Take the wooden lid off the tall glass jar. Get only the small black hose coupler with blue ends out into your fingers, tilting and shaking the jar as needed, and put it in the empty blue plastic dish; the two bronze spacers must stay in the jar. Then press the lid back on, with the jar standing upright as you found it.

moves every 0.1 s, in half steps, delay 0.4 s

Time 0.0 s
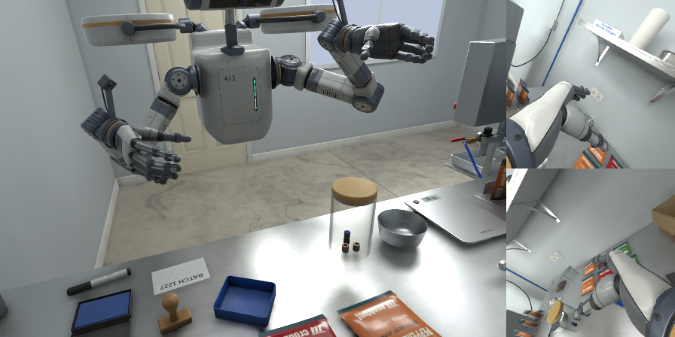C526 R464551390598522501501501400096t515488623i521606624m504606625r487607622l472604602e408586466 L573515413488527404403516516096t515512623i521394624m504394625r487393622l472396602e590556493

hold
Lt500501499i500498499
Lt500508497i500491496m500495498r500498499
Lt499515492i500484491m500490494r500492495l499495497
Lt501520487i500478485m500481487r500485490l499489492
Lt502518486m500481486r500482488l498482484
Lt499510491i500489489r500488491l499486487
Lt499506495m500493494r500492494
Lt499502497r500494495l499496495
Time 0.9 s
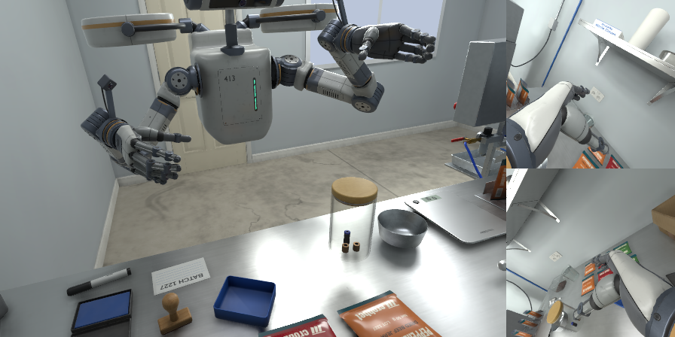C526 R464551390598522501501501400096t515488623i521606624m504606625r487607622l472604602e408586466 L573515413488527404403516516096t515519620i521389622m504390623r487391620l472395602e590556493

Ll499497496
Rt500499499i500502499
Rt500492497i500509496m500505498r500503499
Rt498485492i500517490m500513493r500510495l499505497
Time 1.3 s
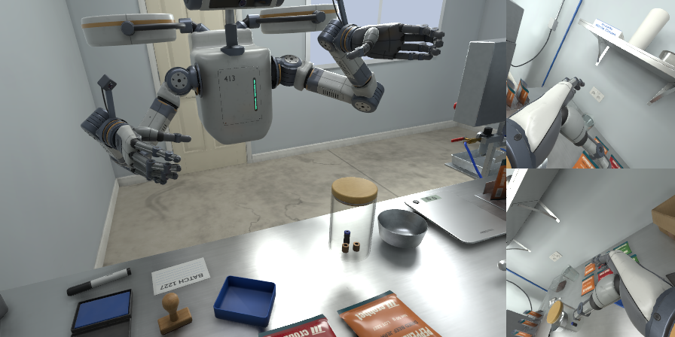C526 R464551390598522501501501400096t515488623i521606624m504606625r487607622l472604602e408586466 L573515413488527404403516516096t515536608i521371608m504371610r487374608l470378587e590556493

Rt499480487i500523484m500520486r500516490l499511492
Rt501483486m500515488r500517488l498518484
Rt501489490i500511490m500510491l499514487
Ri500504495m500507495r500507493
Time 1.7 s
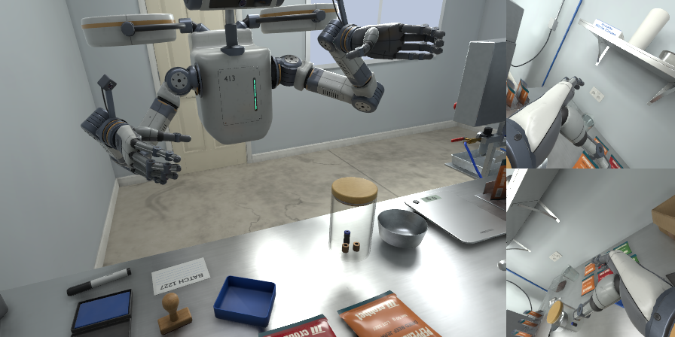C526 R464551390598522501501501400096t515487622i521606624m504607625r487607621l472604602e408586466 L573515413488527404403516516096t515537606i521370607m504370608r487369605l470377586e590556493

Rr500506495l499504495
Ri500500499m500503498r500504496l499503496
Rt500500499
R507496500501498496500
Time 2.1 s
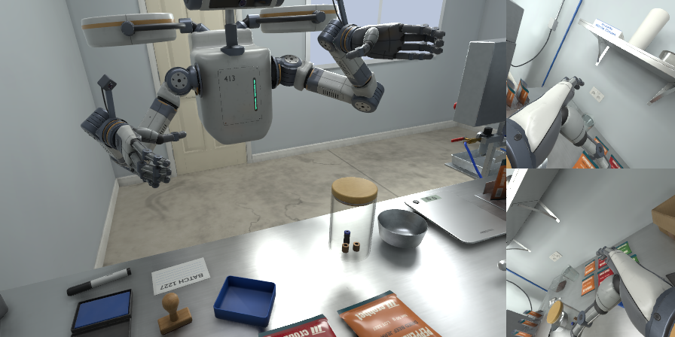C526 R464551390598522501501501400096t515465608i521628609m504626612r487625610l470620589e408586466 L573515413488527404403516516096t515537606i521370607m504370608r487369605l470377586e590556493

R516490499503496490500
R524484501508496483500e506500492
R534476501511494476500e506498492
R542470501513490470500e512500487
